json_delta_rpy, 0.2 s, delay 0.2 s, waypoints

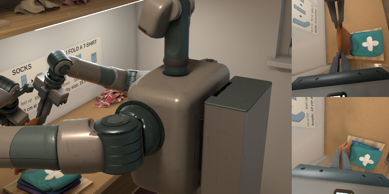R 669 -121 236, 43 4 -90, -90 3 -43, 8. L 670 11 235, 41 -38 -83, -91 -7 -41, 7. Base. Camera -381 898 892, 47 -80 -37, -86 -50 -1

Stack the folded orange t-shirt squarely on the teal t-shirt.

{"right": {"position": {"x": -29.2, "y": 0.4, "z": 0.0}, "rotation": {"roll": 0.0, "pitch": 0.1, "yaw": -0.2}, "grip": 0.04}, "left": {"position": {"x": -29.2, "y": 0.4, "z": -5.0}, "rotation": {"roll": 0.0, "pitch": -0.1, "yaw": 0.0}, "grip": 0.04}, "base": {"forward": 0.0, "left": 0.5, "turn_left": 0.0}}
